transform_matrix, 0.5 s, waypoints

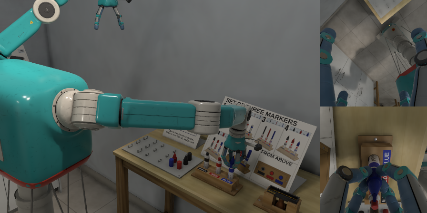R 504 -549 108, -1 -1 -100, -63 78 0, 14, tips 0 -12 123, 14 0 123, 0 15 122, -14 0 122. L 476 50 578, 0 0 -100, 0 -100 0, 126, tips 0 73 123, 73 0 123, 0 -73 123, -73 0 123. Base. Camera -488 -851 751, 77 51 -38, 56 -83 3
right matrix: -0.780 -0.625 -0.015 0.504 -0.625 0.780 -0.008 -0.549 0.017 0.003 -1.000 0.108; gripper: 0.014; thumb: 0.000 -0.012 0.123; index: 0.014 0.000 0.123; middle: 0.000 0.015 0.122; ring: -0.014 0.000 0.122
left matrix: 1.000 0.000 -0.001 0.476 0.000 -1.000 0.000 0.050 -0.001 0.000 -1.000 0.578; gripper: 0.126; thumb: 0.000 0.073 0.123; index: 0.073 0.000 0.123; middle: 0.000 -0.073 0.123; ring: -0.073 0.000 0.123
base: 0.000 0.000 0.000

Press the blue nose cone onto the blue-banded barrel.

right matrix: -0.780 -0.625 -0.014 0.504 -0.625 0.780 -0.008 -0.548 0.016 0.003 -1.000 0.116; gripper: 0.000; thumb: 0.000 0.010 0.108; index: -0.016 0.000 0.101; middle: 0.000 -0.015 0.101; ring: 0.015 0.000 0.102
left matrix: 1.000 0.000 0.000 0.476 0.000 -1.000 -0.001 0.051 0.000 0.001 -1.000 0.578
